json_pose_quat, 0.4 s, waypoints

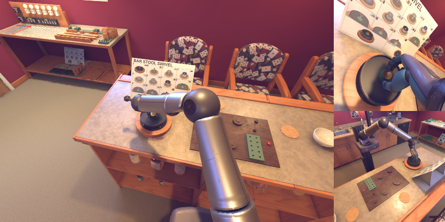R 604 387 86, 4 -1 -100, 97 -25 4, 40, tips 15 19 124, 24 74 125, 6 75 126, -10 40 66, -21 39 60. Base. Camera 21 174 773, 67 15 -73, 22 -98 0
{"arm": {"position": [0.604, 0.387, 0.086], "rotation": [0.016, 0.789, 0.614, 0.012], "gripper": 0.040, "thumb": [0.015, 0.019, 0.124], "index": [0.024, 0.074, 0.125], "middle": [0.006, 0.075, 0.126], "ring": [-0.010, 0.040, 0.066], "little": [-0.021, 0.039, 0.060]}, "base": [0.000, 0.000, 0.000]}

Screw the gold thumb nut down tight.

{"arm": {"position": [0.605, 0.387, 0.086], "rotation": [0.015, 0.726, 0.687, 0.012], "thumb": [0.014, 0.019, 0.124], "index": [0.024, 0.075, 0.125], "middle": [0.006, 0.074, 0.126], "ring": [-0.010, 0.040, 0.065]}}
